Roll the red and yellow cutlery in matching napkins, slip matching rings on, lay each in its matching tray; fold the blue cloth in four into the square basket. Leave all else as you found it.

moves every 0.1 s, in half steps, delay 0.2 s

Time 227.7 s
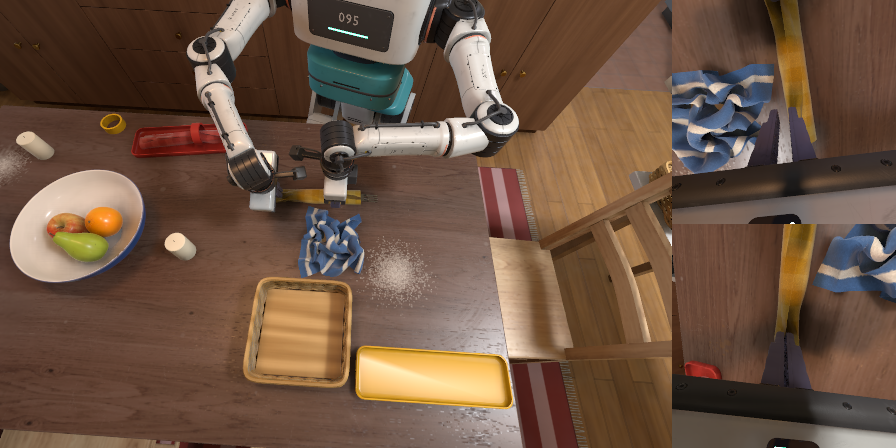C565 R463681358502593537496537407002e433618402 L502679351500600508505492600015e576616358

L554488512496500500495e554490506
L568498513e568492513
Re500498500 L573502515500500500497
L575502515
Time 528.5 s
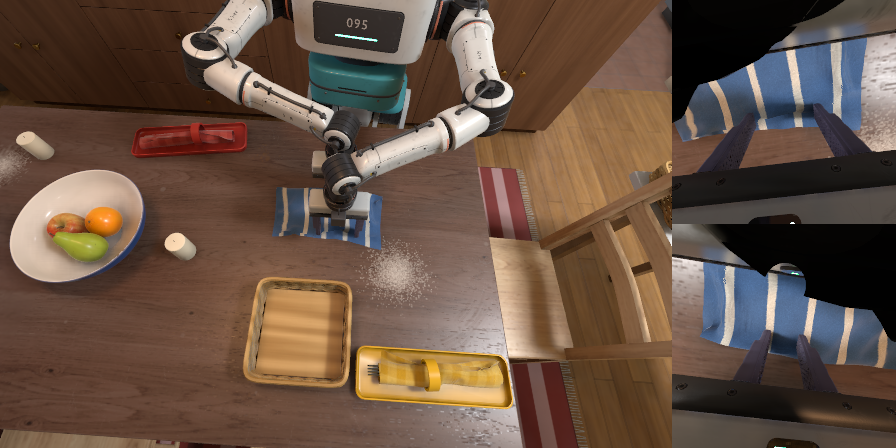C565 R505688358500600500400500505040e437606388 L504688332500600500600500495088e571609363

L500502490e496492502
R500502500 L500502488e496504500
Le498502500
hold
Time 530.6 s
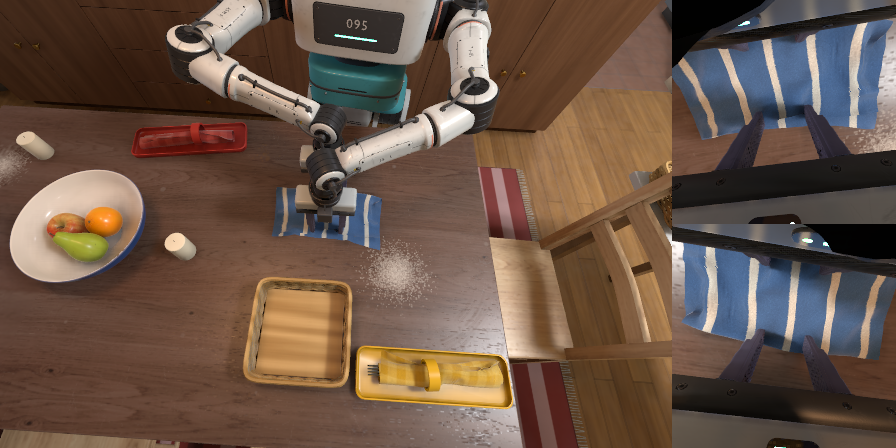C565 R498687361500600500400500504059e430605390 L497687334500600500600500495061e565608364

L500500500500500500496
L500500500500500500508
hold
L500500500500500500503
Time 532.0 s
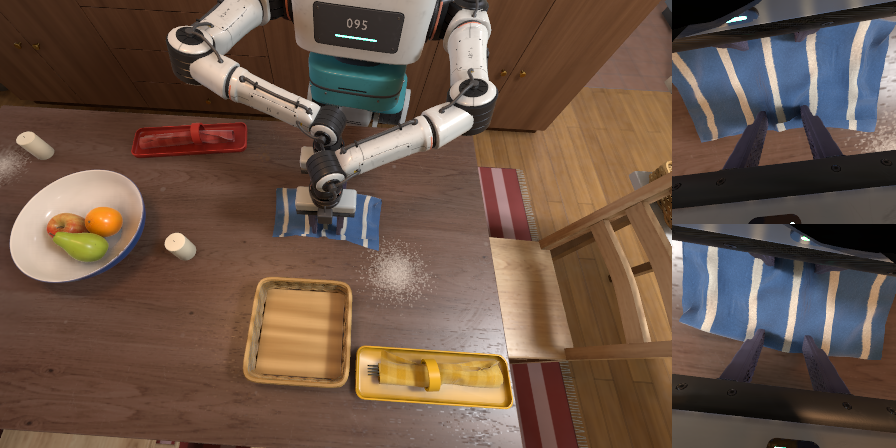C565 R498688361500600500400500505049e430605390 L497688334500600500600500495050e565609364

hold
hold
R500504500500500500497 L500504500500500500497
hold
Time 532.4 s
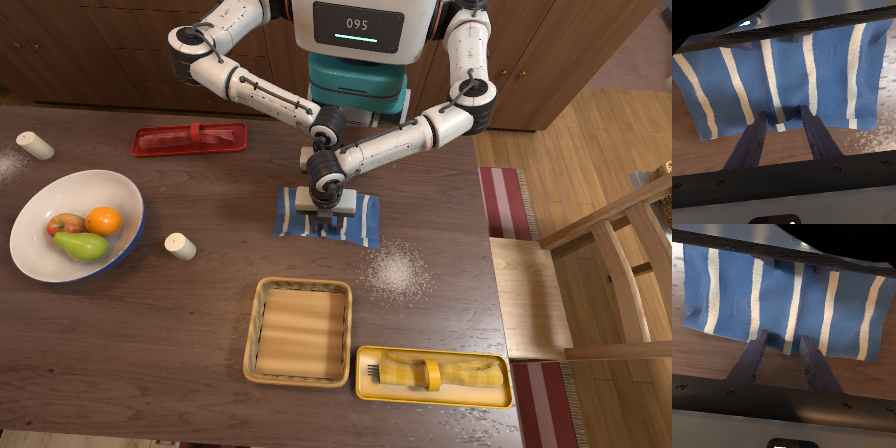C565 R498688361500600500400500505049e430605390 L497688334500600500600500495050e565609364

hold
hold
hold
hold
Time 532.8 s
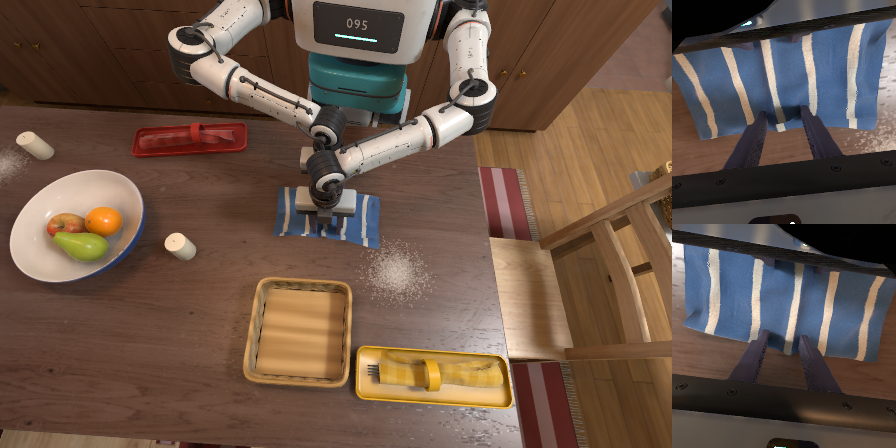C565 R498688361500600500400500505046e430605390 L497688334500600500600500496048e565609364

R500504500500500500497 L500504500500500500496
hold
hold
R500504500502500500496 L500504500500500500495
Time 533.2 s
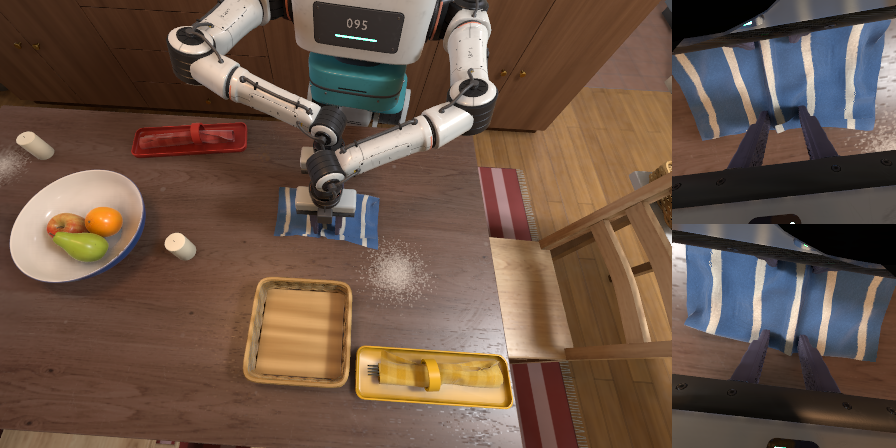C565 R498688361500600500400500505044e430605390 L497688334500600500600500496044e565609364

hold
hold
R500504500500500500496 L500504500502500500496
hold
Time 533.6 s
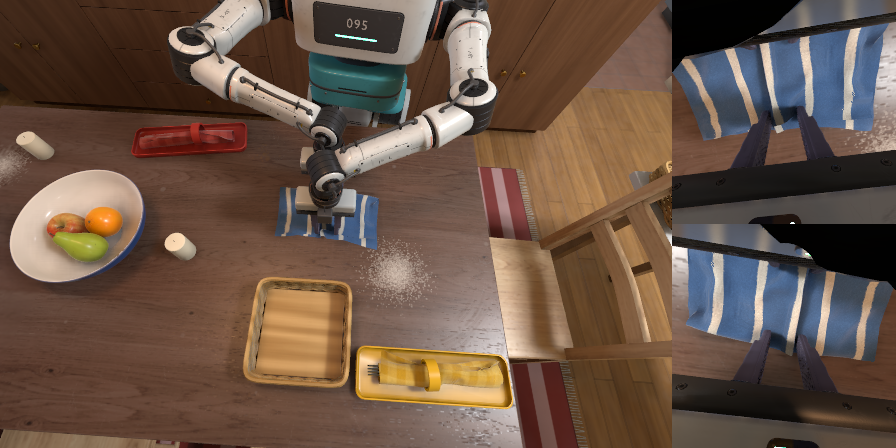C565 R498688361500600500400500505040e430605390 L497688334500600499600500495039e565609364

L500504500500500500500
hold
R500504502500500500495 L500504500500500500496
hold
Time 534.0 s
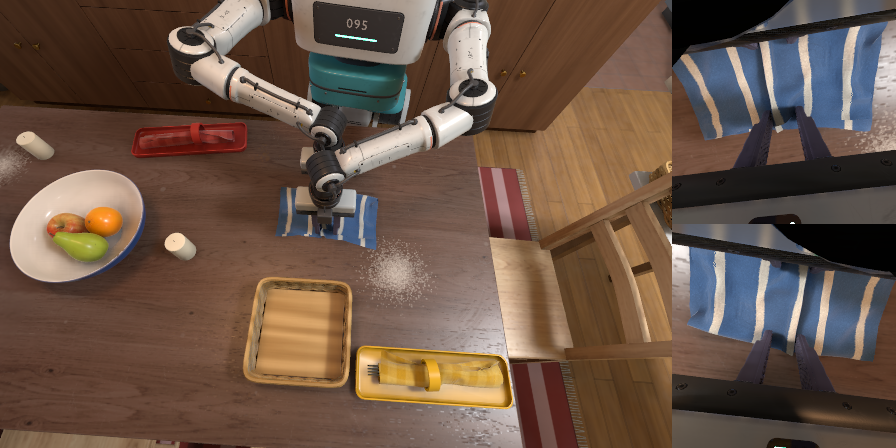C565 R498688361500600500400500505036e430605390 L497688334500600500600500495035e564609364

hold
hold
R498504500500500500497 L500504500500500500496
hold
hold
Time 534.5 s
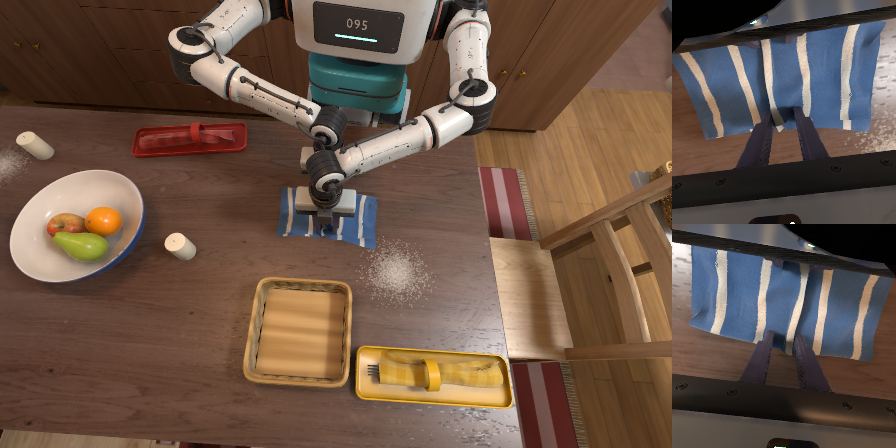C565 R498688361500600500400500505031e430605390 L497688333500600500600500495032e564609364

hold
R500504500502500500495 L500504500500500500495
hold
L502504500
hold
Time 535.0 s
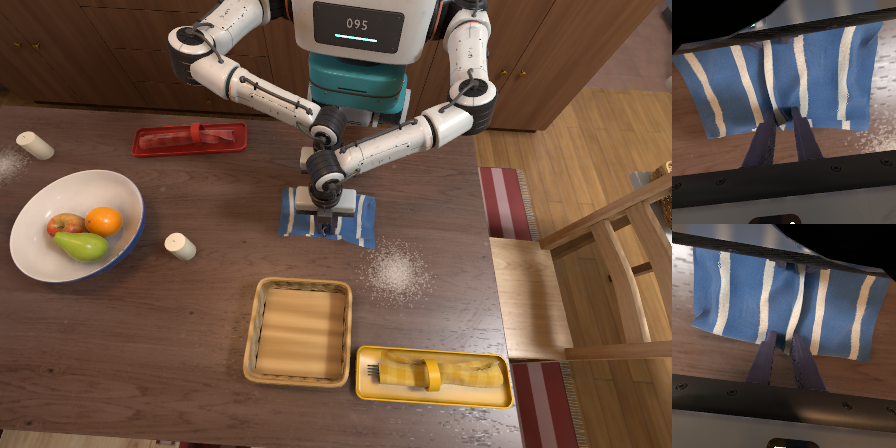C565 R498688361500600500400500505023e430605390 L497688334500600499600500495023e564609364

R500504502500500500496 L500504500502500500497
hold
hold
hold
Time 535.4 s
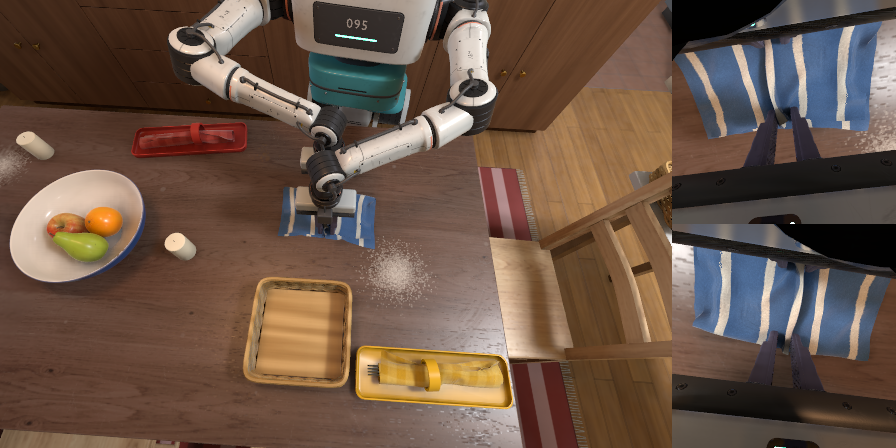C565 R498688361500600500400500505020e430605390 L497688333500600500600500495020e565609364

R498504500500500500496 L500504500500500500495
hold
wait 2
R500504500500500500495 L502504500500500500496
hold
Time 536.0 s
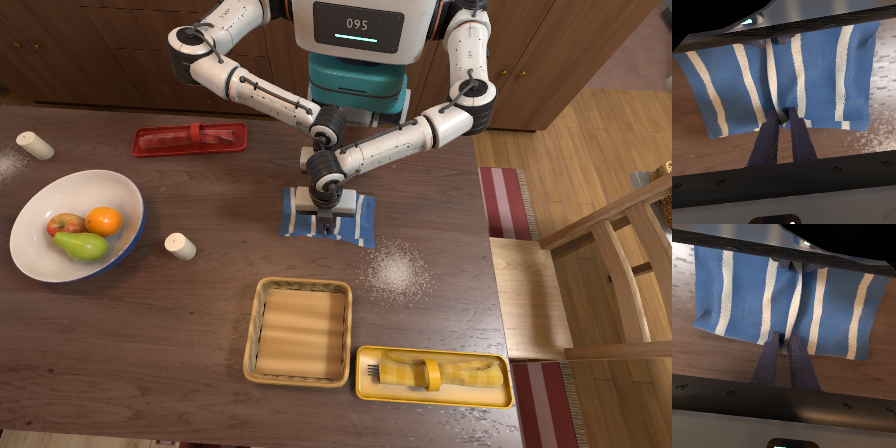C565 R498688361500600500400500505016e430605390 L497688334500600500600500495016e564609364

hold
hold
R500504502502500500494 L500504500500500500494
R500504502502500500494 L500504500500500500494
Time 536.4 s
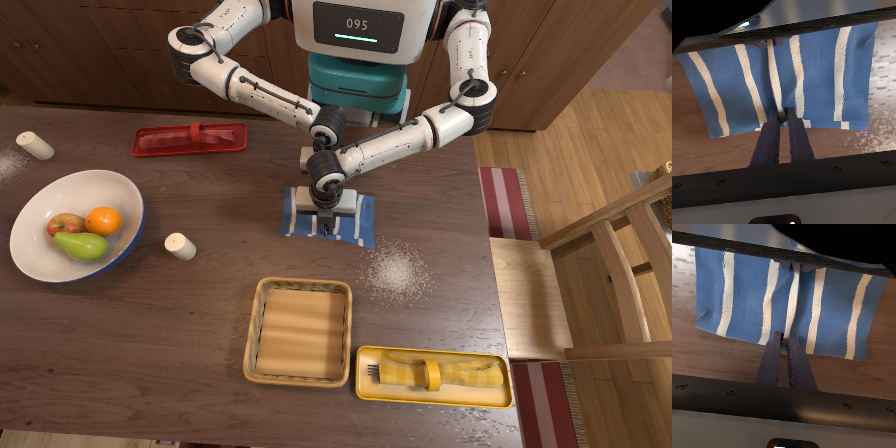C565 R498688361500600500400500505012e430605390 L497688334500600500600500495012e565609364

L502504500500500500495
L502504500500500500495
hold
hold
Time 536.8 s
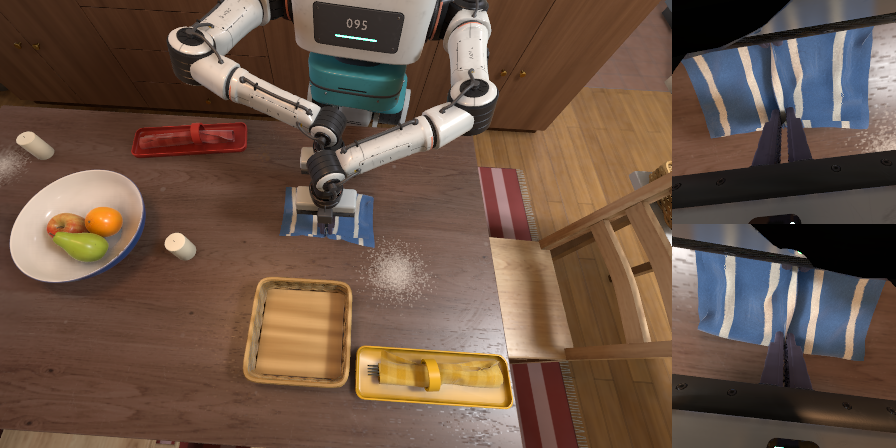C565 R498688361500600500400500505003e430605390 L497688334499600500600501495009e565609364

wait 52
L500500500
L500498500500500498510
L500498500500500500505
hold
hold
L500500500500500500508
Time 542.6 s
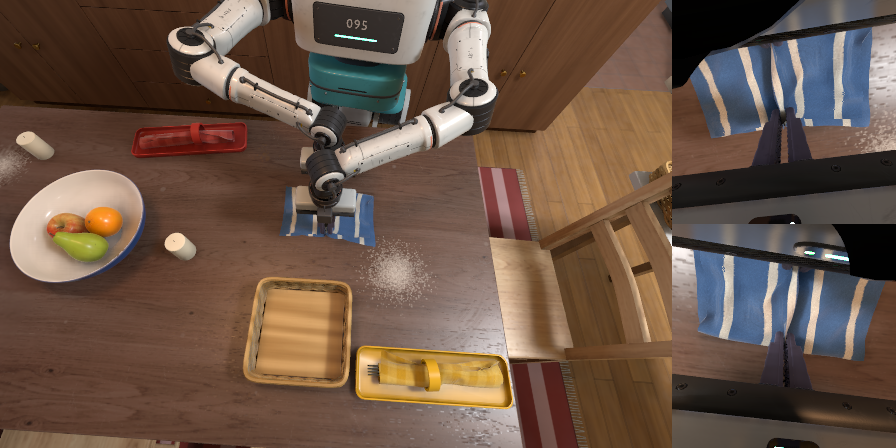C565 R498688361500600500400500505003e430605390 L497687334500600500600500495009e565609364

L504500500
L506500500500500500516
L506500498
L508500498500500498508
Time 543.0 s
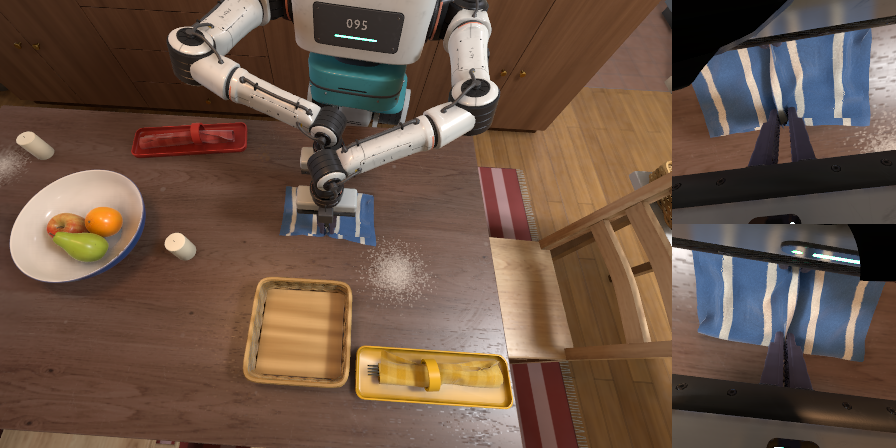C565 R498688361500600500400500505003e430605390 L497687334500600500600500495017e565609364

L510500498
L510500500
L508500500
L506500500
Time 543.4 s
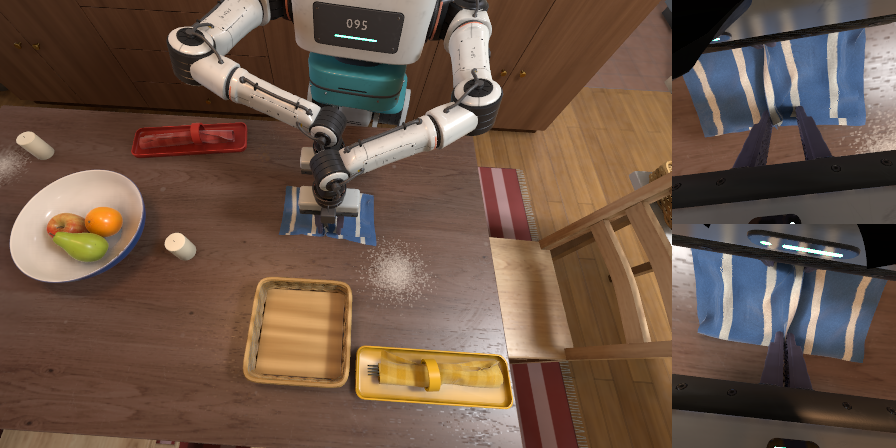C565 R498688361500600500400500505003e430605390 L499687333500600500600500495036e567609364

hold
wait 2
L500500498500500500494
hold
L500502500
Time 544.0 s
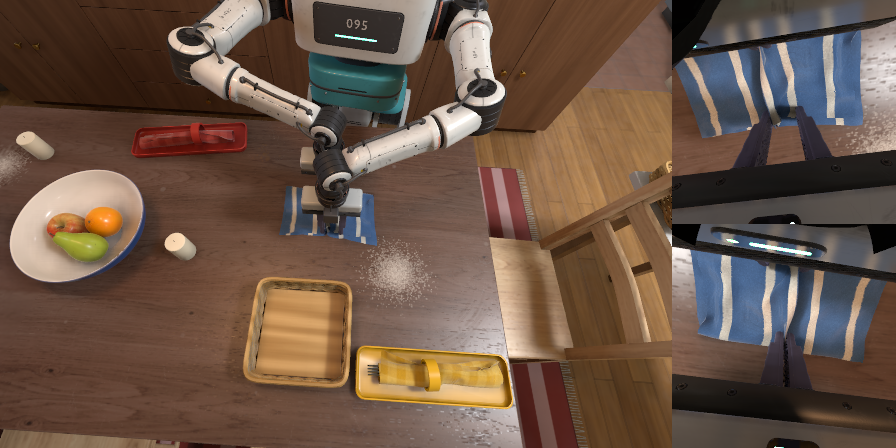C565 R498688361500600500400500505003e430605390 L500687334500600500600500495036e568608364

hold
hold
L500500500
L498500500500500500492e500492502
